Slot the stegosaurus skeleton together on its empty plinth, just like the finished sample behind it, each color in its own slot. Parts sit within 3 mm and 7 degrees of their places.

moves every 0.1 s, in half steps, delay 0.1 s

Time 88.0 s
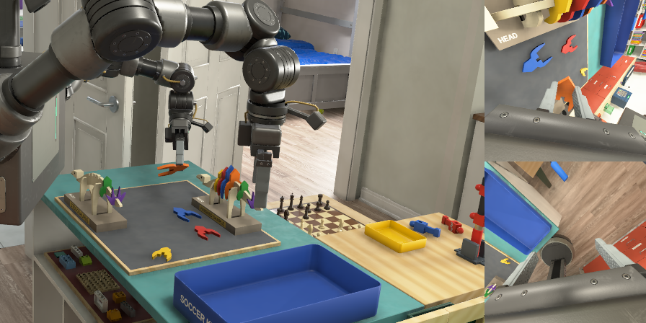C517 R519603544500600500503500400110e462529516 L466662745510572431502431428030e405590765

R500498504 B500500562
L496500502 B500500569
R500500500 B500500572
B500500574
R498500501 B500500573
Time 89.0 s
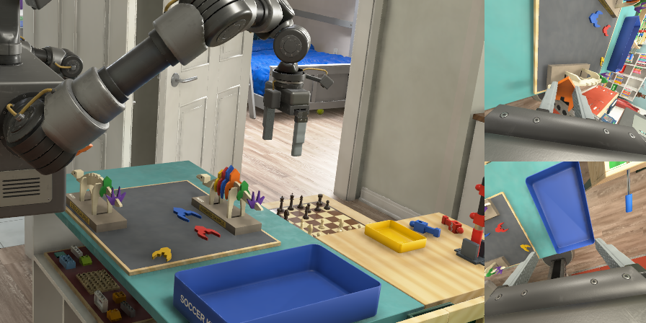C517 R530603617500600500548500412110e493529565 L392663772541572443534431437030e330590761

B500500511
R502500495 L505498498
hold
hold
hold
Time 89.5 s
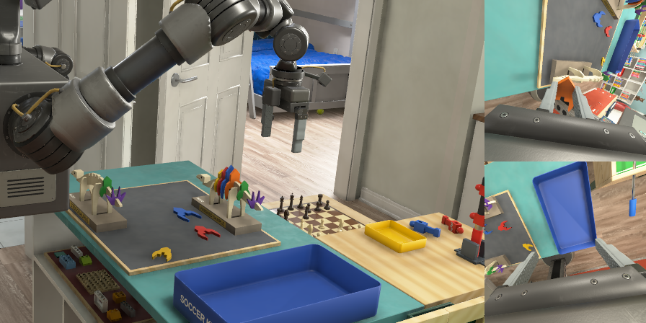C517 R531603619500600500550500413110e494529567 L389662772542572444535431437030e327590760

hold
L508492494501508493500
L520484487504518485500
L540476473507532473500
L554472458509546461500
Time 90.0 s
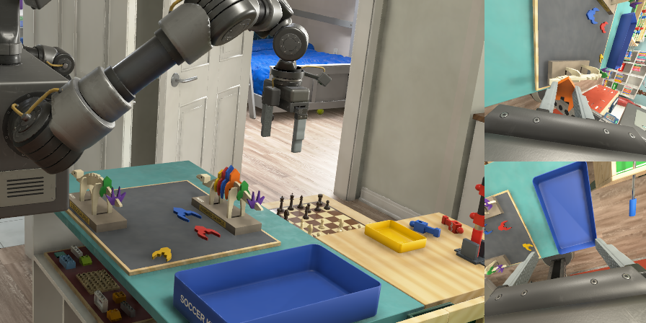C517 R530603619500600500550500413110e494529567 L393660769542569441520430432030e329589761

L557468441510550449500
L551468429509550441500
L544464417508546435500
L540462409507542433500
L538464404508536431500
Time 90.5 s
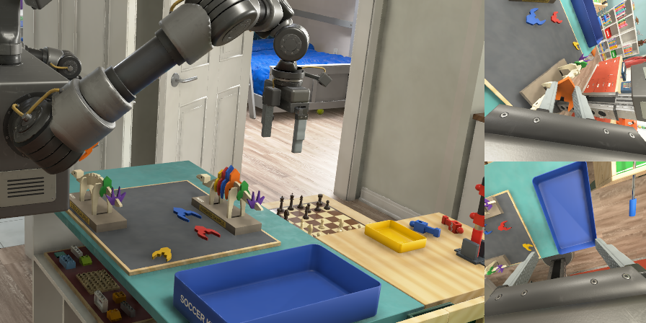C517 R531603619500600500550500413110e494529567 L406651751545553428456443431030e327590760

L537468402507532429500
L535480403509528428500
L533494406507524429500
L526518420506516440500
L519540439505510454500
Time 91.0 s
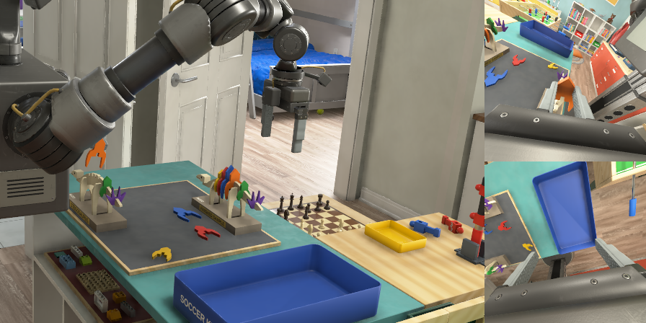C517 R531603619500600500550500413110e494529567 L415649727551529419418488444030e322594759

L510546465505504472500
L504538485501502487500
L502524495500500496500
L501514497
hold
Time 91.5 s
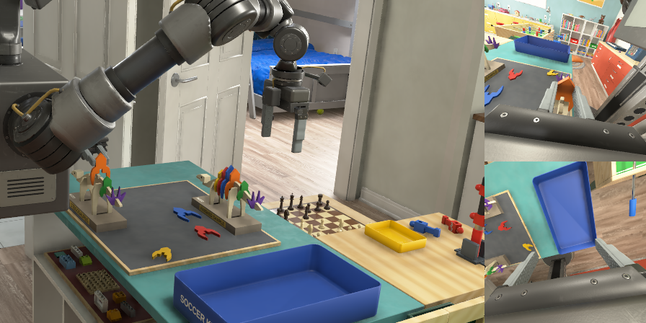C517 R531603619500600500550500413110e494529567 L417657722553524418416500446030e326597760

hold
hold
L500502500
L500508500
L499512498501500502500
L499512498
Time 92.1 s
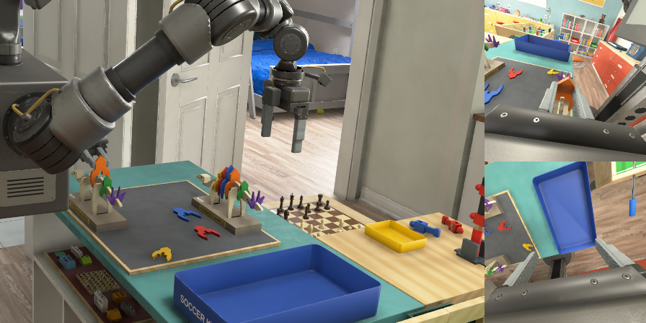C517 R531603619500600500550500413110e494529567 L417658722553524418416500446030e327597760

L499512498
L497512499
L497512499
L500512500
L500512500
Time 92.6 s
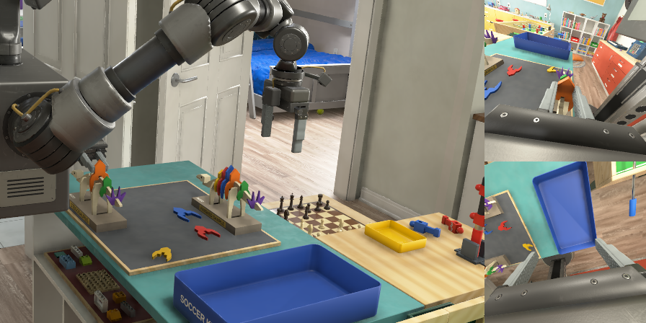C517 R531603619500600500550500413110e494529567 L416662721552524418416500446030e329598761

L500512500
L500510500
L500510500
hold
hold
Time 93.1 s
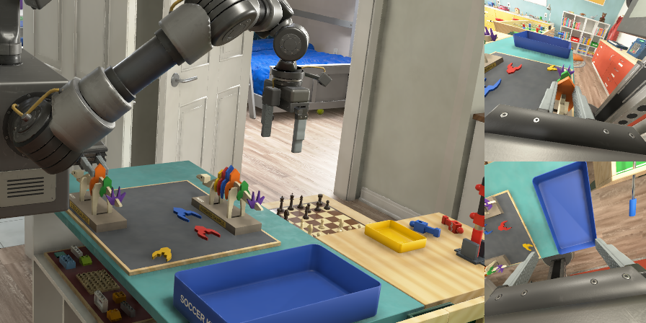C517 R531603619500600500550500413110e494529567 L416664721552524418416500446030e330599761

hold
L500502500501500502515
hold
hold
L500502500
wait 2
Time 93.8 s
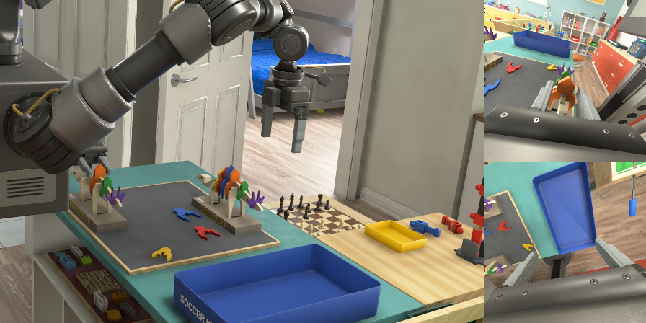C517 R531603619500600500550500413110e494529567 L416664721552525418416499446045e330599761

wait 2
L498496505
L499490512502500499500
L507482534506502504500
L521482556510504508500
L552500567522502514500
L584522565531496519500e582480520
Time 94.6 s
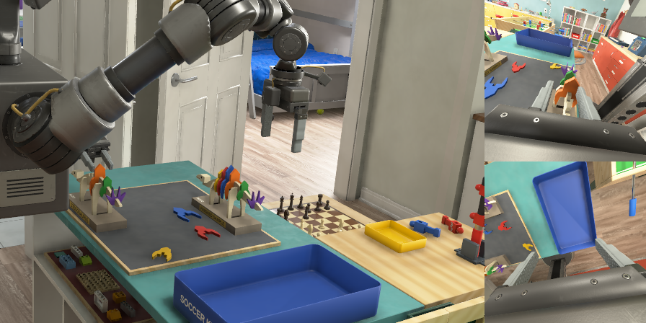C517 R530603619500600500550500413110e494529567 L419661730550531419415499447045e334596762

L606544546537488523500e597482520
L611558527539482524500e597490516
L608568515541480528500e605494510
L607570513540484530500e625494501
L609564513534486526500e637492493
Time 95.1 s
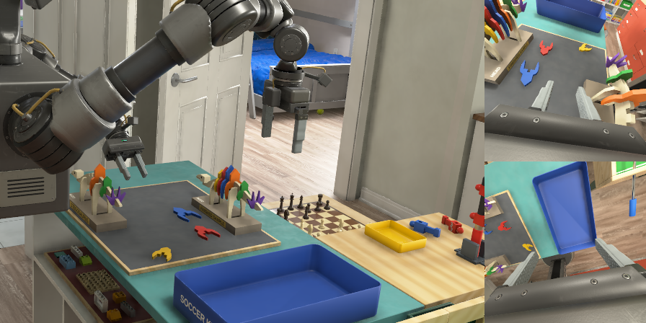C517 R531603619500600500550500413110e494529567 L445674739548565440422500438045e361594766

L613556513529488524500e642498480
L602548511522490519500
L585540508517492512500
L557534505510494508500
L532526503507496506500
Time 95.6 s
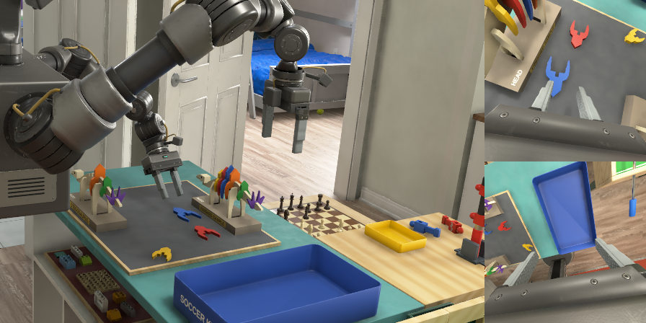C517 R531603619500600500550500413110e494529567 L471687742539582459427500432045e391595760

L514518502
L505510502
hold
L499502498
hold
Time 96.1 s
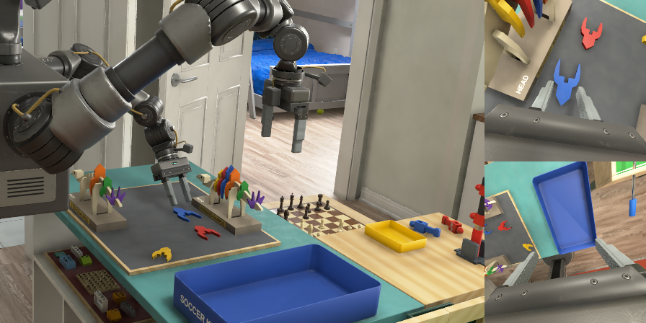C517 R531603619500600500550500413110e494529567 L474690743538584461428500431045e394597758

hold
hold
L500514500
L498530501
L497532499
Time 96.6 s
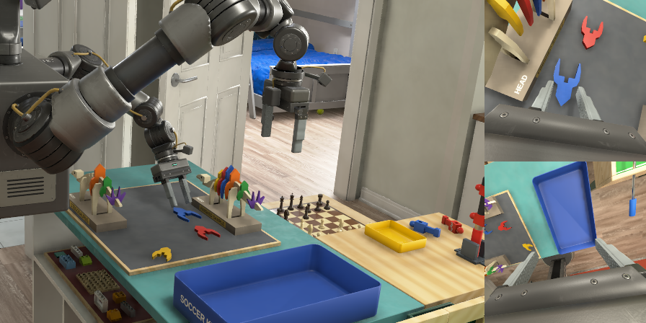C517 R531603619500600500550500413110e494529567 L473693743538584461428500431045e394599758

L500522500
L500512500
hold
hold
L500500500500500500475
hold
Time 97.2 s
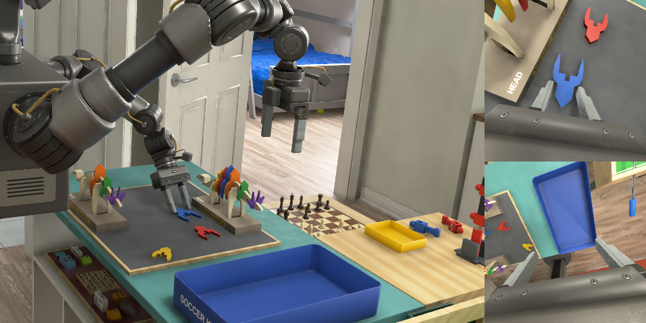C517 R531603619500600500550500413110e494529567 L473696743538584461428500431045e395601757

hold
hold
hold
hold
L499492498501500502500
L494482496498496505500
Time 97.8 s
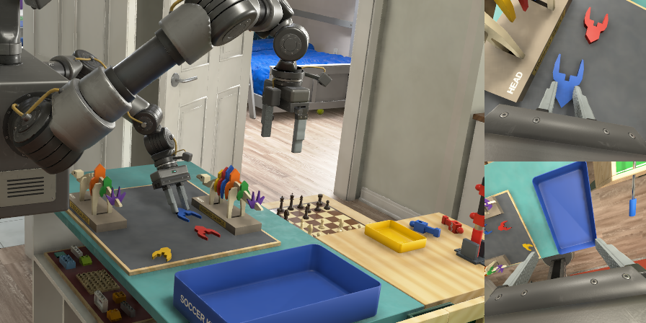C517 R531603619500600500550500413110e494529567 L473696743538584461428500431031e395601758

L480462489490482516500
L461446480480468529500
L446436472474456540500
L436438470470448546500
L433440469468444550500
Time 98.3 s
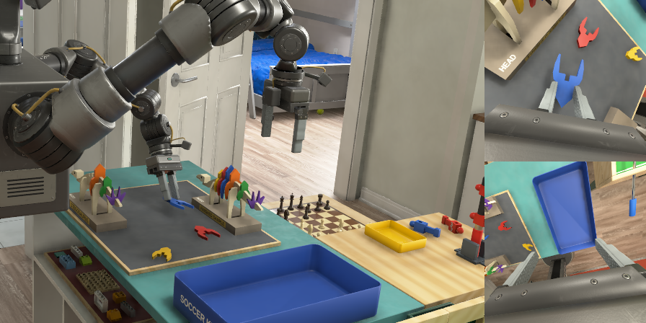C517 R531603619500600500550500413110e494529567 L463683738528586457456471415031e387593761

L433446469468442550500
L432448471468440550500
L433450473469440549500e448482512
L434448479468440545500
L435448487469436543500
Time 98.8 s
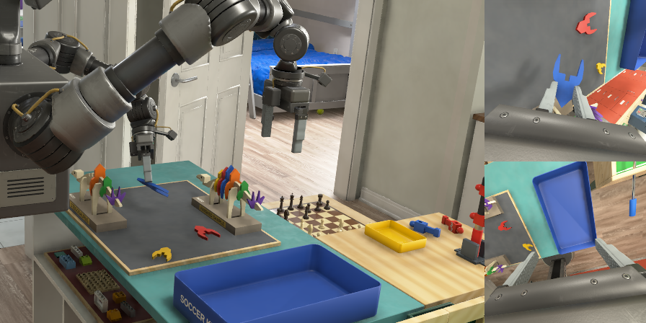C517 R531603619500600500550500413110e494529567 L446670731519581445520442421031e374589764

L436446500468434536500
L435446507467434534500
L429444508467436534500
L426444501466438537500
L424446492467438539500
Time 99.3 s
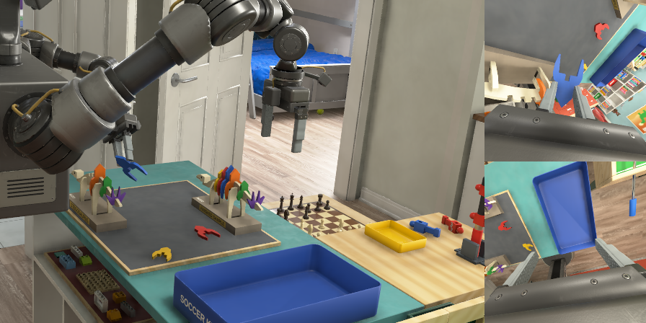C517 R531603619500600500550500413110e494529567 L428656732529572437574441467031e347590765

L426448487464440542500
L434456486462442543500
L445464485461442544500
L463480486458442543500
L481498487455446542500
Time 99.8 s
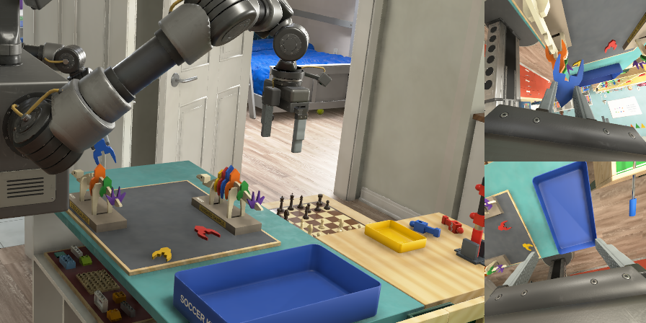C517 R530603619500600500550500413110e494529567 L413646728538563432592474528031e324591759

L496532491460456533500
L504560494469468525500
L505562498482480514500
L504542500
L502524499
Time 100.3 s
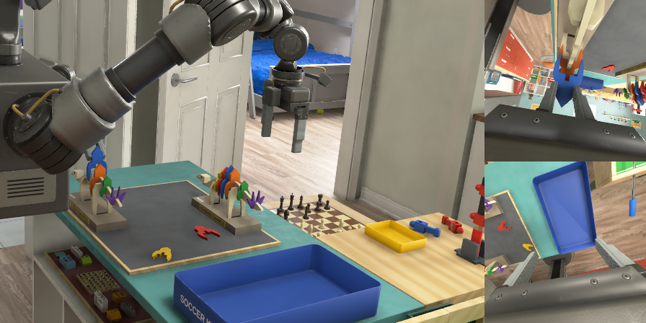C517 R531603619500600500550500413110e494529567 L413656727545555429584501554031e322594759

L499512498500500500500
hold
L500502500
hold
L500500500
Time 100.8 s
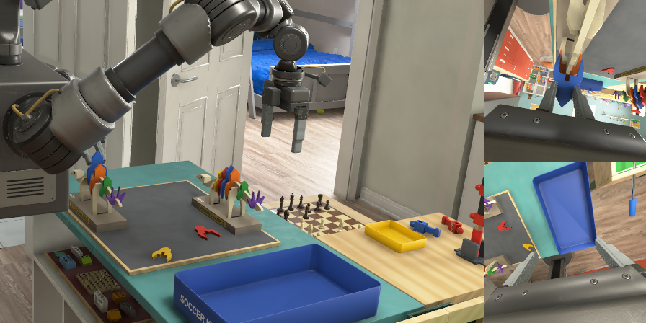C517 R531603619500600500550500413110e494529567 L413658727545555429584501554031e323594759

hold
L500500500
L500506500
L500512500
L500512500
L500512500
L500510500
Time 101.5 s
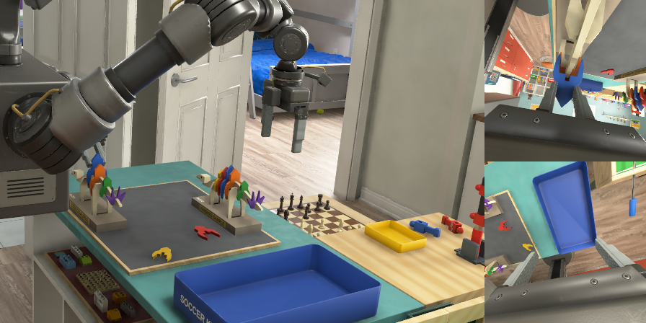C517 R531603619500600500550500413110e494529567 L413660727544555429584501553031e324595759

L500512500
L500512500
L498512501
L498512501
L499512498
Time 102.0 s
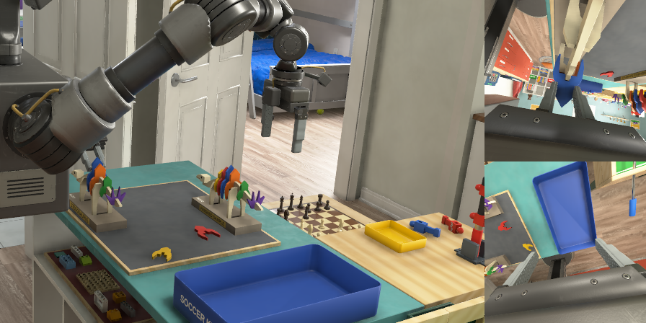C517 R531603619500600500550500413110e494529567 L413663727545555429584501554031e325595760

L501510497
L500506500
L500502500
hold
hold
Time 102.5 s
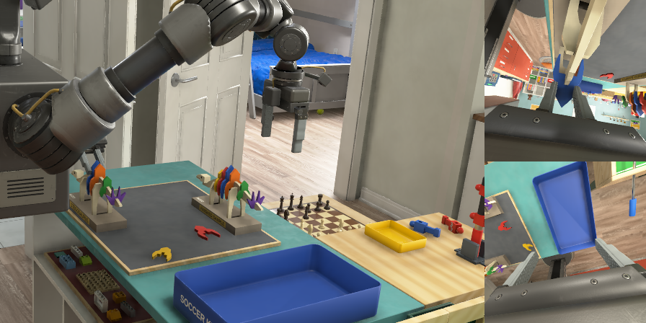C517 R531603619500600500550500413110e494529567 L413665727545555429584500554031e325596760

L500500500500500500515
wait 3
L500500500
hold
hold
L498492501
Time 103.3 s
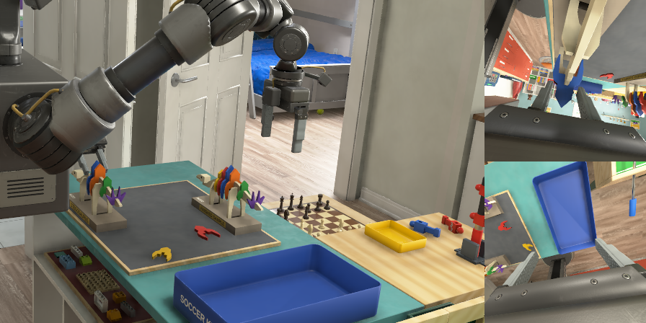C517 R531603619500600500550500413110e494529567 L413665727545555429584501554046e325596760

L498480501501500502500
L507452492500500504500
L523430479500498509497
L562438468503496512500e541478514
L597466463508494514500e587484527
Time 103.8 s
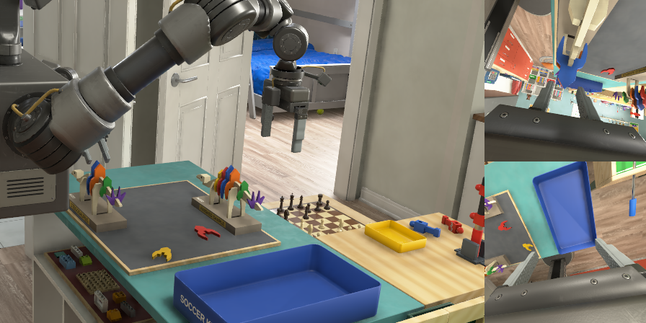C517 R530603619500600500550500413110e494529567 L418654723543558430583505555043e327593760

L621508472514494511500e621492529
L624544484518492510500
L619568492519494509500
L613582493521496508500
L610586490522496510500
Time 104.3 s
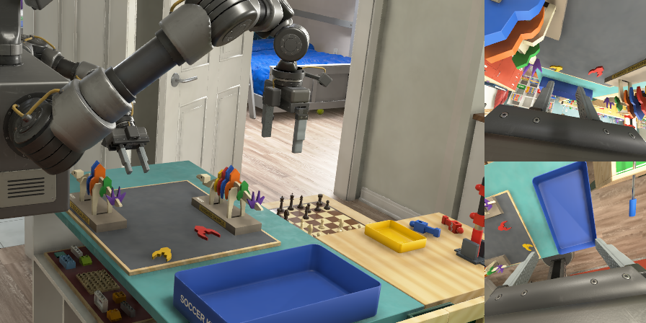C517 R531603619500600500550500413110e494529567 L449664719539571442580504559043e361594766

L612586487522498510500
L617580482519498509500e647522467
L618572480517496508500
L614558480514496507500
L603552480511496504500
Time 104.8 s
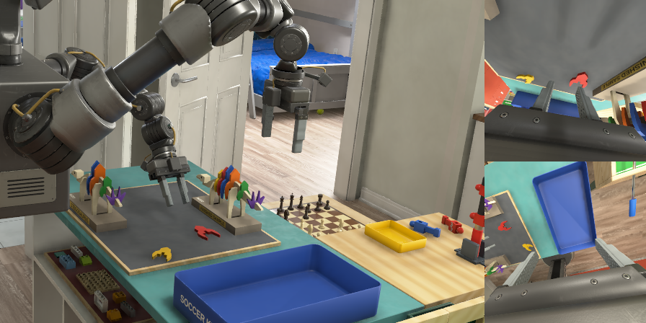C517 R531603619500600500550500413110e494529567 L479683714534582454579501561043e398600756

L574542484508496503500
L546534490
L521522497
L507514501
L501506502
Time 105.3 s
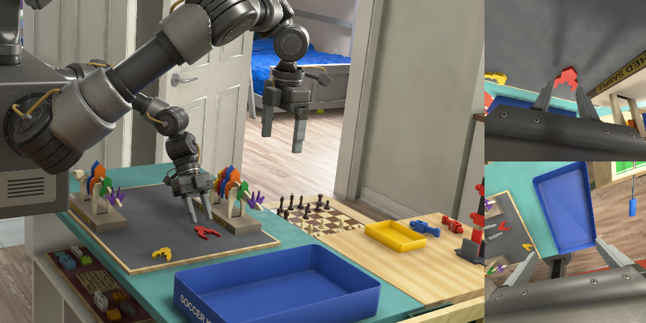C517 R531603619500600500550500413110e494529567 L490691712534584458578501563043e410605749

hold
hold
hold
hold
L501514502
L501526502500498500500
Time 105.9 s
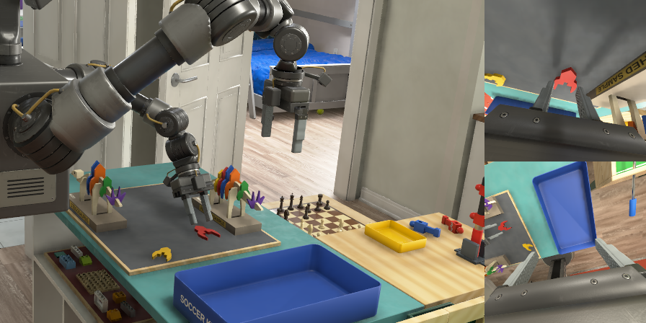C517 R531603619500600500550500413110e494529567 L490692712534584458578500563043e410606749

L501528502
L501522502
L500512500
hold
hold
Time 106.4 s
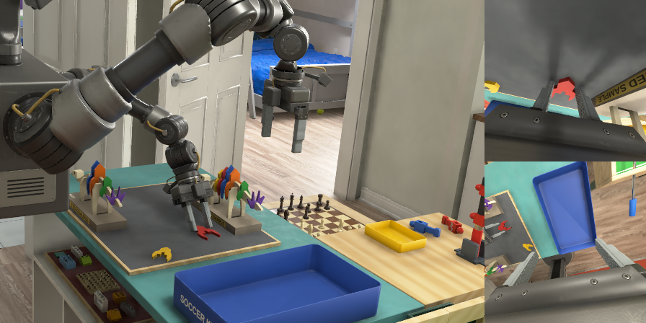C517 R531603619500600500550500413110e494529567 L490696712534584458577500563043e411609748

L500500500502500499475
hold
L500500500500500500500
hold
hold
hold
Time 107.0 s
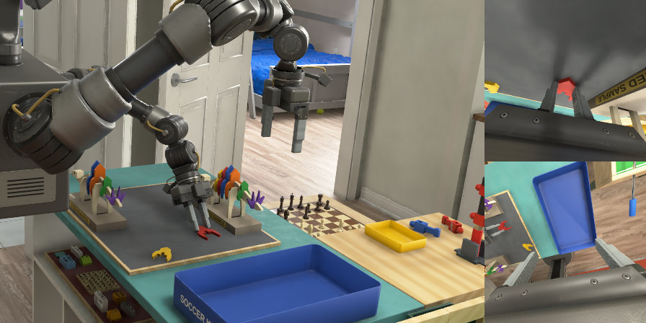C517 R531603619500600500550500413110e494529567 L490697712534584458577500563028e411609748

L498492501
L493484503501504497500
L475466509504518485500e468472527
L456454515507534473500
L438450523513546461500
L425452529517552455500
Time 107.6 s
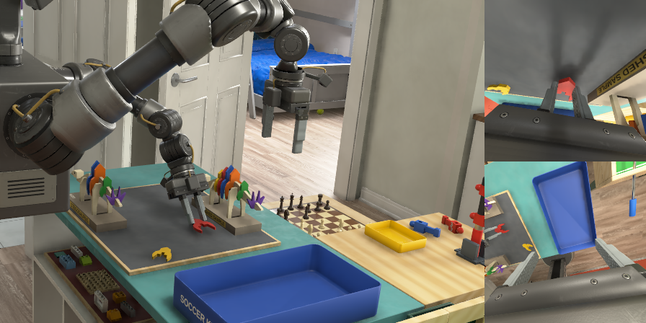C517 R531603619500600500550500413110e494529567 L484689714538581456586487550028e399603755

L421454529519556450500
L425454527520554447500
L428452526521552444500
L430446525523550444500
L428440526525550443500
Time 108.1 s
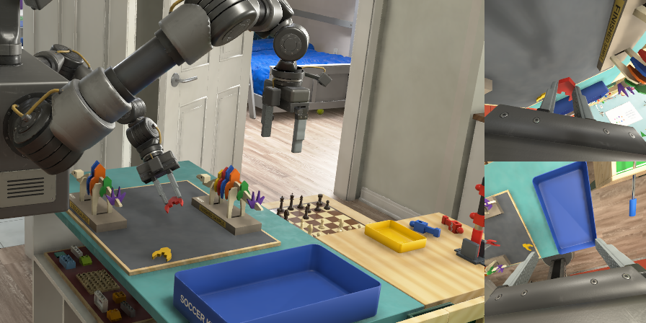C517 R531603619500600500550500413110e494529567 L465677721551569449581441502028e371598765

L429436528527548444500e399474510
L426432531529548447500
L423432533531550453500
L420432536533550457500
L419434539535552460500
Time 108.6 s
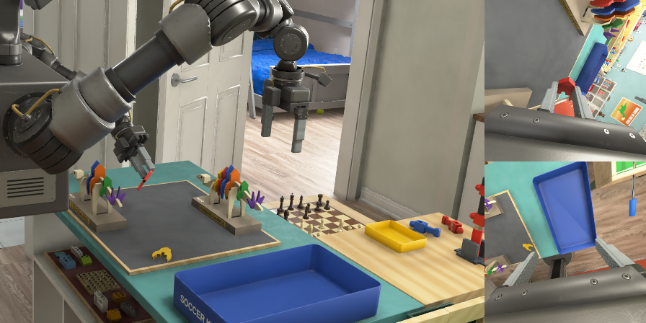C517 R531603619500600500550500413110e494529567 L446660729557558442537419456028e345591765

L415438540536554462500
L415442540536556462500
L418454532536556462500
L422466526537558459500
L431484513535558456500
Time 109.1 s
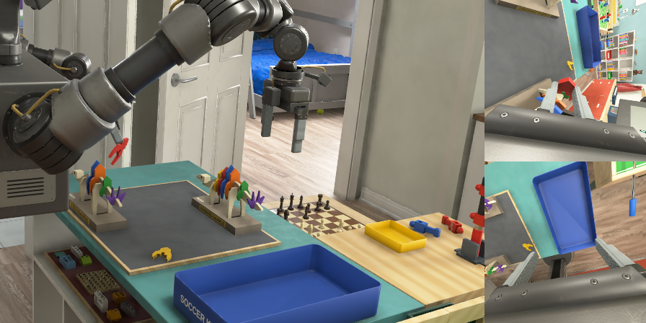C517 R531603619500600500550500413110e494529567 L424646739548559435481435427028e329588761

L443500499531556453500
L454522486529554447500
L464540474527550444500
L477554469525542447500
L483558468523534453500
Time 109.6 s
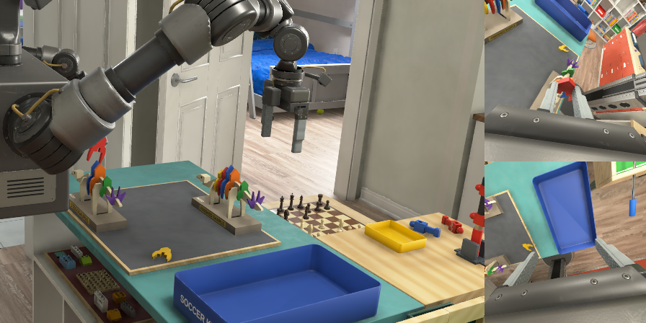C517 R531603619500600500550500413110e494529567 L412650736543556429427476436028e323591759

L491550475516522467500
L496536486507510481500
L499522494503504492500
L499512498
hold
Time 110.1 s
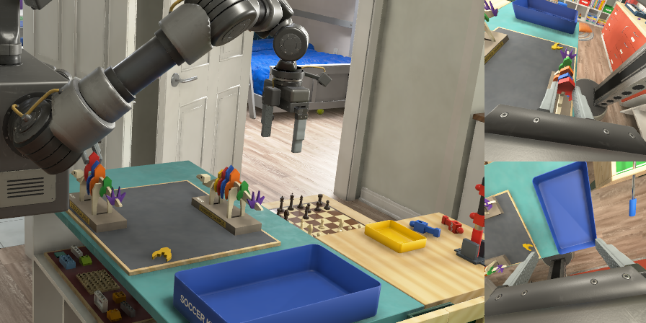C517 R531603619500600500550500413110e494529567 L410660732545554428415499447028e322593759

hold
hold
L501502497
L501506497
L501510497
L502512499
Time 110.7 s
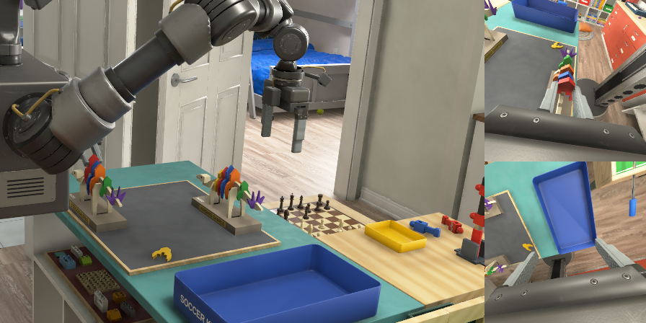C517 R531603619500600500550500413110e494529567 L410661731545554428416499446028e323593759

L502512499
L500512500
L500512500
L500512500
L500512500
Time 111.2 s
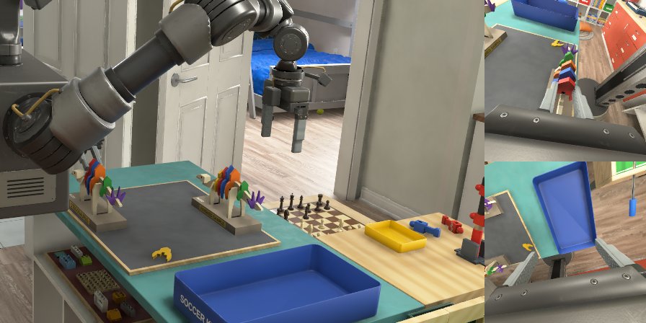C517 R531603619500600500550500413110e494529567 L410665731545554429416499446028e324593760

L500512500
L499510498
L499508498
hold
L500502500501500502500
